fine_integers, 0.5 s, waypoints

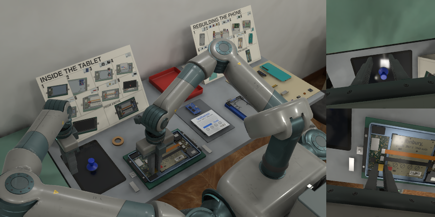R 421 117 31, 0 0 -100, 0 -100 0, 15. L 581 373 70, 0 1 -100, 100 0 0, 50. Camera -208 574 1022, 59 -46 -66, -59 -81 3
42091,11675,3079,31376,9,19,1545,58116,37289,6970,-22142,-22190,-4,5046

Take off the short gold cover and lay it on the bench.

41871,12254,4215,31419,5,50,0,58122,37329,6949,-22149,-22185,-15,5046
